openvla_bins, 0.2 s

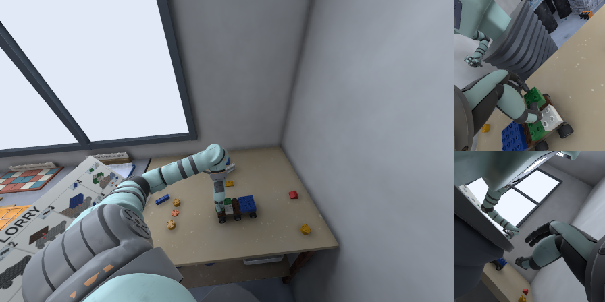R 208 373 263, -41 -6 91, -30 -93 -20, 35, tips 13 16 104, 18 63 106, 4 64 105. L -29 216 594, 5 78 62, -15 -61 78, 16, tips 14 -19 90, 14 -59 91, 5 -38 54. Base. Head 40 35. Camera 623, -5 -78 -63

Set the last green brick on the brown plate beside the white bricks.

128 128 128 128 128 128 110 128 128 128 128 128 128 128 128 128 130 130 129 126 121 136 4 128 128 128 128 128 128 128 128 128 128 128 128 128 128
